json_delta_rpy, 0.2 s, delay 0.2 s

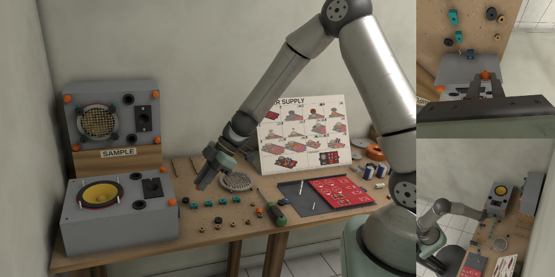R 530 -115 144, 44 39 -81, -65 76 1, 20. Base. Camera 295 597 670, 26 -85 -45, -95 -31 4

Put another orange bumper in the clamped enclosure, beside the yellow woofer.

{"arm": {"position": {"x": 43.1, "y": 11.7, "z": 11.5}, "rotation": {"roll": -0.7, "pitch": 0.0, "yaw": -2.6}, "grip": 0.00}}
